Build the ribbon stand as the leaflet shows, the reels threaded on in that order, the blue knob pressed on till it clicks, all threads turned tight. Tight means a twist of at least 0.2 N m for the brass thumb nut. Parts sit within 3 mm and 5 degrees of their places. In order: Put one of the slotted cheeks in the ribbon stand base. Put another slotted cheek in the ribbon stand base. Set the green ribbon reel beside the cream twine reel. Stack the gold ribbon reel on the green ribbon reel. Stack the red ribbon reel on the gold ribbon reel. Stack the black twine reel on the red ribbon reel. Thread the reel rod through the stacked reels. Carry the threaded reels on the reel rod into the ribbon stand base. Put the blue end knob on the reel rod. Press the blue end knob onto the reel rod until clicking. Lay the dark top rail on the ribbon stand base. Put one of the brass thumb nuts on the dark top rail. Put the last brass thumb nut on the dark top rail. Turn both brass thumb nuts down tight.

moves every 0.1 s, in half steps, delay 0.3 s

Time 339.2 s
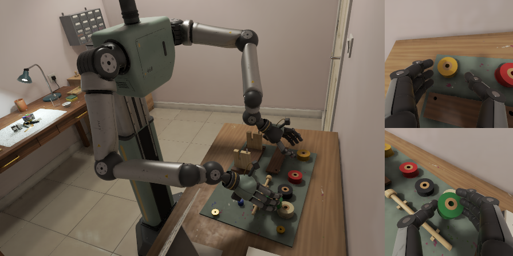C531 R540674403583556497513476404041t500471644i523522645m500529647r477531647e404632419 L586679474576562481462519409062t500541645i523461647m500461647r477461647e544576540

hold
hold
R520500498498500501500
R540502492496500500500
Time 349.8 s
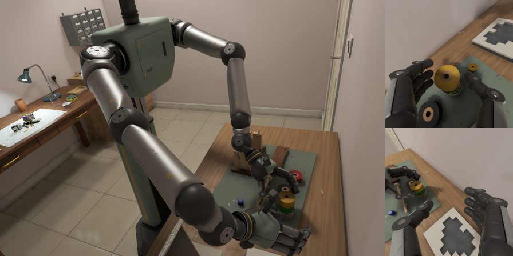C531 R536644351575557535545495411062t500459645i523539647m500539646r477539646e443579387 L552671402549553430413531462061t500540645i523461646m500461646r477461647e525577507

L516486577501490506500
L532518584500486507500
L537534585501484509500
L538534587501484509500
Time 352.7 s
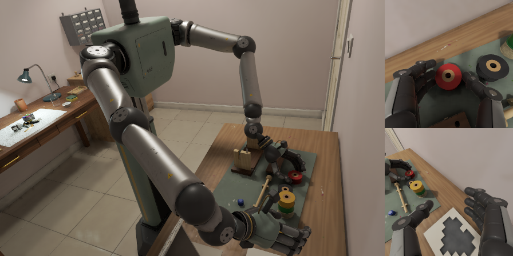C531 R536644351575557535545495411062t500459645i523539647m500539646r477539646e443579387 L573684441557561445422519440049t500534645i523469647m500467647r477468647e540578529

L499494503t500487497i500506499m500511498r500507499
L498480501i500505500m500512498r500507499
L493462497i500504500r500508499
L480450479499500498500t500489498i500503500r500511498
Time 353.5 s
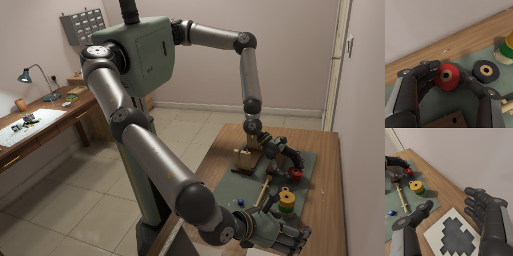C531 R536644351575557535546495411062t500459645i523539647m500539646r477539646e443579387 L571677439557561445422519440041t500529644i523476645m500470646r477469646e541573529

L448452440499500494500
L451456445499498494500e472512461
L456464450499498494500e471516464
L472486461
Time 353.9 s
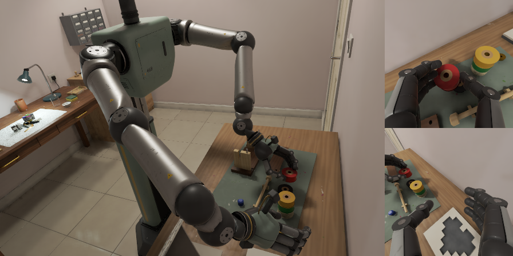C531 R535644351575557535545495411062t500459645i523539647m500539646r477539646e443579387 L560667425560558445423523440041t500529645i523478645m500470646r477469646e537571521

L489502469499500498500
L496506486
hold
L499498503
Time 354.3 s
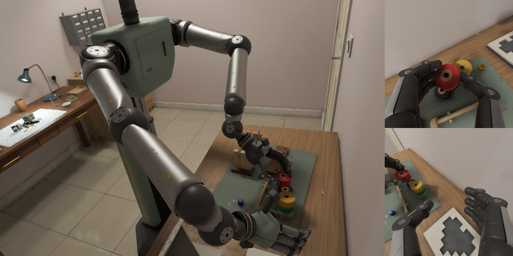C531 R536644351575557535546495411062t500459645i523539647m500539646r477539646e443579387 L552660414562556445424525440041t500529645i523478645m500470646r477469646e532573514

hold
L498498501
L497500488
L495500473499500498500
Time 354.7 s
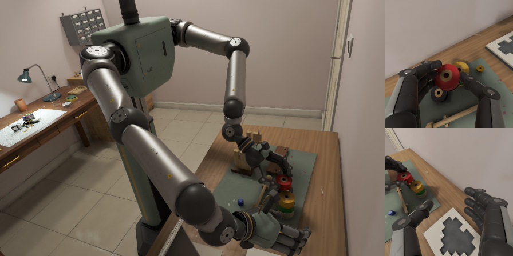C531 R536644351575557535545495411062t500459645i523539647m500539646r477539646e443579387 L552661411562555445424525440041t500529645i523478645m500470646r477469646e530574512

L496500463
L497502464501500497500
L497508476501500497500
L497512490
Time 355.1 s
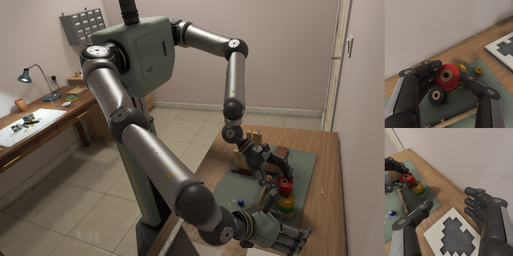C531 R536644351575557535545495411062t500459645i523539647m500539646r477539646e443579387 L552661408563555445424525440041t500529645i523478645m500470646r477469646e528575509

L499510498
L499508503
hold
L498500504
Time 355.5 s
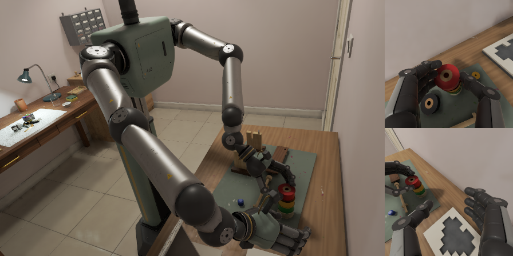C531 R536644351575557535545495411062t500459645i523539647m500539646r477539646e443579387 L551664402564554445425527440041t500529645i523478645m500470646r477469646e522578505

hold
L499498503
Lt500492498m500506499r500508498
Lt500497500m500502500r500503500
Lt500501500m500499500r500499500
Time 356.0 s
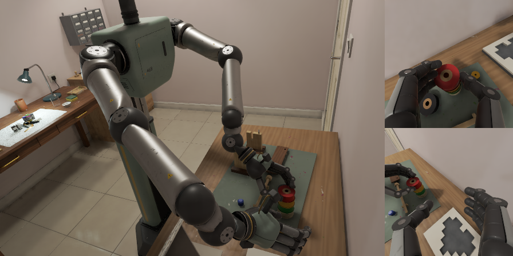C531 R536644351575557535545495411062t500459645i523539647m500539646r477539646e443579387 L551665402564554445425527440042t500530645i523478645m500470646r477469646e521579504

Li500499500
Lt500501500i500498500m500499500r500499500
Lt500501500m500498500r500499500
Lt500503500i500496500m500496500r500497500
Lt500508500i500490501m500492500r500493500
Lt500509500i500486501m500488500r500490500
Lr500494500
Lm500497500r500498500
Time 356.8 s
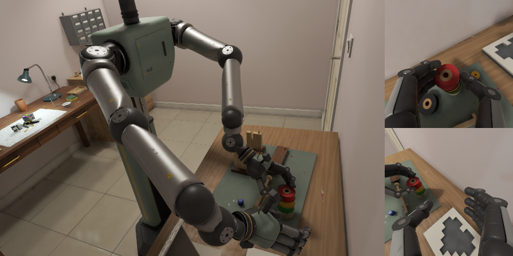C531 R536644351575557535545495411062t500459645i523539647m500539646r477539646e443579387 L551665402563554445425527440046t500531645i523476645m500468646r477466647e521579504

Lm500502500r500502500
Li500498500
hold
hold
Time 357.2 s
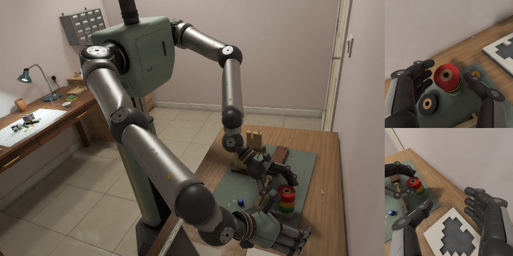C531 R536644351575557535545495411062t500459645i523539647m500539646r477539646e443579387 L551665402563554445425527440064t500539645i523463646m500458646r477459647e521579504

L490476511m500501500
L482456525500498500500
L483466545499492503500
L488494566499484505500
L496532575498478508500
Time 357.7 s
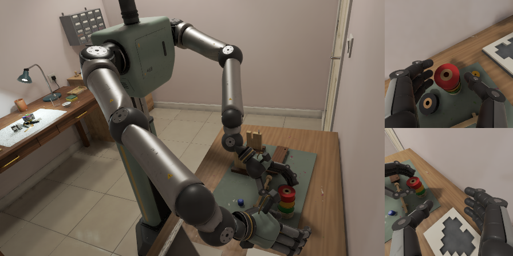C531 R536644351575557535545495411062t500459645i523539647m500539646r477539646e443579387 L551663402563554445425527440062t500540645i523461646m500460647r477460647e522578505

L507562573500476512500e506554529
L512576567502476511500e497562525
L518576557501478509500
L522556529499486505500
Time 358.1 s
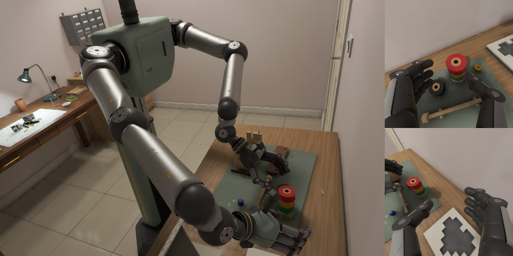C531 R536644351575557535546495411062t500459645i523539647m500539646r477539646e443579387 L548662415567556451431523432062t500540645i523461646m500461647r477460647e528579511

L525536506501494502500
L514518496
hold
hold
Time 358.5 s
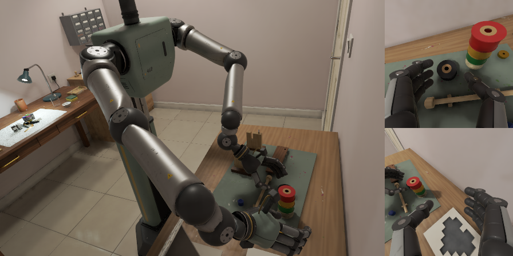C531 R536644351575557535545495411062t500459645i523539647m500539646r477539646e443579387 L552678426569561461440519422062t500540645i523461646m500461647r477460647e527589516

hold
L509506499
L517516494
L518518491
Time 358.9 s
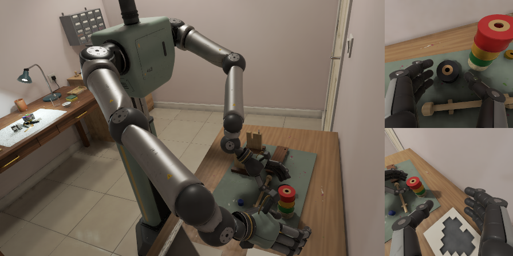C531 R536644351575557535545495411062t500459645i523539647m500539646r477539646e443579387 L554681425569561462441519422062t500540645i523461646m500461647r477460647e526590514

L515514493
L506506499
hold
L499498503
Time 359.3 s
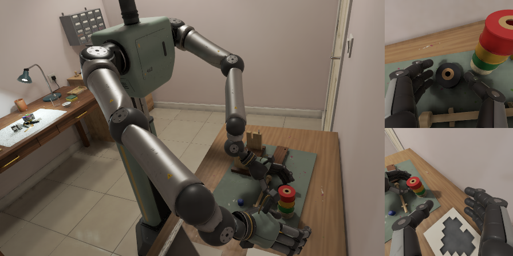C531 R536644351575557535545495411062t500459645i523539647m500539646r477539646e443579387 L557684424570561462441520422062t500540645i523461646m500461647r477460647e524591513

hold
Rr500501500
Rt500495502i500510501m500505502r500509501
Rt500485503i500524500m500516503r500527501
Rt500472502i500551490m500527502r500543495
Rt500472500i500546487m500528499r500547487
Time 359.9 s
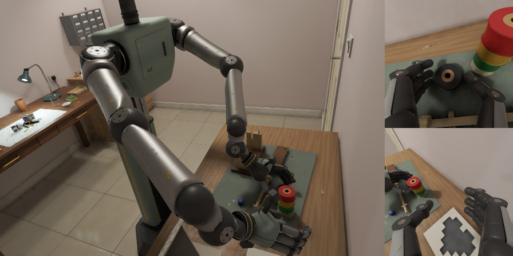C531 R536644351575557535545495411062t500459645i523539647m500539646r477539646e443579387 L558685423570561462440520422062t500540645i523461646m500461647r477460647e523592512

Rt500477497i500534486m500520497r500534485
Rt500488497i500518488
Rt500494498i500511492r500511492
hold
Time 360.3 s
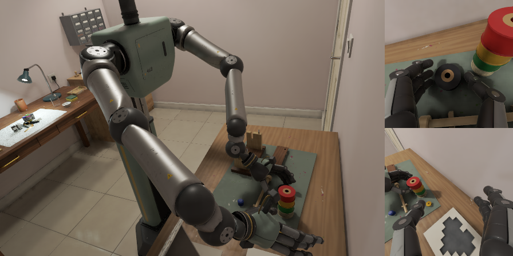C531 R536644351575557535545495411109t500437648i523583642m500564649r477579644e443579387 L558685423570561462440520422062t500540645i523461646m500461647r477460647e523592512

Rr500505496 Lt500498500i500502500m500502500r500502500
Rr500503498 Lt500495500i500505500m500505500r500505500
Lt500491500i500509500m500508500r500509500
Lt500489500i500511500m500511500r500511500
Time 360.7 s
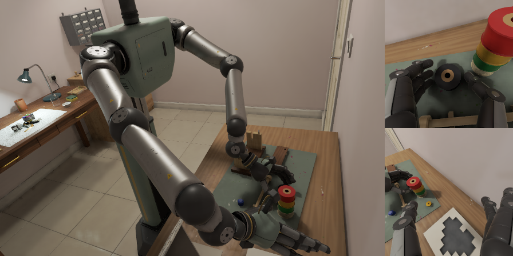C531 R536644351575557535545495411126t500425645i523602629m500574647r477601631e443579387 L558685423570561462440520422062t500540645i523461646m500461647r477461647e523592512

Lt500498500i500501500m500501500r500501500
Lt500496499i500499499m500501499r500500499
Lt500492498i500500499m500504499r500501499
Lt500489497i500503499m500506499r500504499
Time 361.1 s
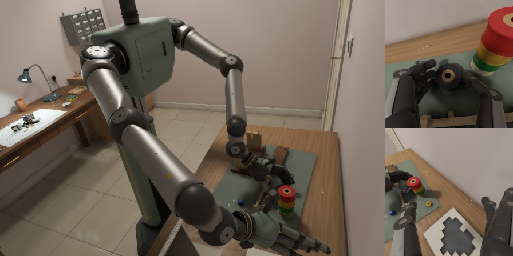C531 R536644351575557535545495411126t500424645i523603629m500574647r477603629e443579387 L558685423570561462440520422049t500533645i523470647m500467647r477469647e523592512

L498494504t500491498m500507499
L496474505500502500500t500489498i500506500m500511499r500507499
L491452508500504500500m500512498r500508499
L472434515499508498500t500490498i500505500r500510499
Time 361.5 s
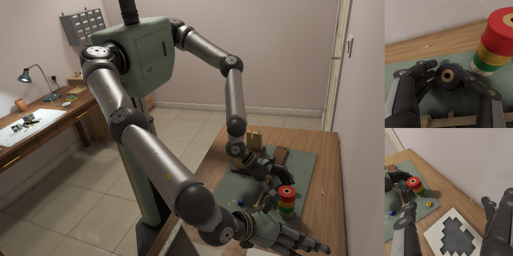C531 R536644351575557535545495411126t500424645i523603629m500574647r477603629e443579387 L558685423570561462440520422048t500531644i523469646m500465646r477469646e523592512

L450426518499516494500t500489498i500504500m500507499r500512498
L451416504499522491500
L465414484499524491500m500507499e523450507
L491420461499522491500e509448492
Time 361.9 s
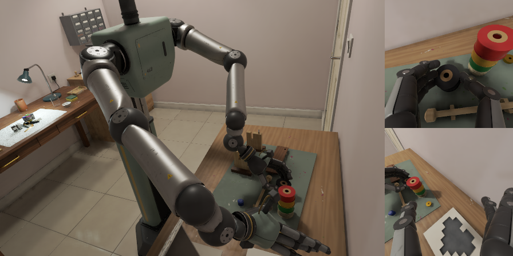C531 R536644351575557535546495411126t500424645i523603629m500574647r477603629e443579387 L555676424568561460438519424041t500529644i523475646m500470646r477468647e529586515

L510436447500518493500e499450479
L515466451500512496500
L508492463499506498500
L503502482
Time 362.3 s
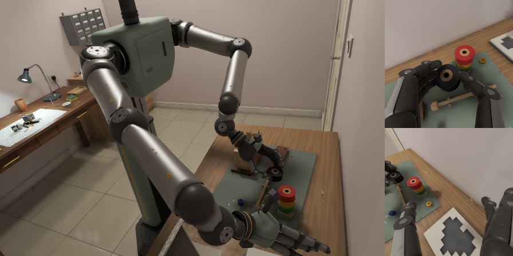C531 R535644351575557535545495411126t500424645i523603629m500574647r477603629e443579387 L548657419564556447427524437041t500529644i523478646m500470646r477469647e533572516

hold
hold
hold
L500500488499500498500
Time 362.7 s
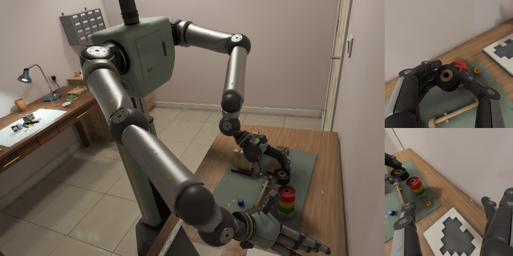C531 R536644351575557535545495411126t500424645i523603629m500574647r477603629e443579387 L550655411563555445424525440041t500529645i523478645m500470646r477469647e531571513

L501502471498500497500
L500502461497500495500
L501500462497500495500
L500506477496500498500
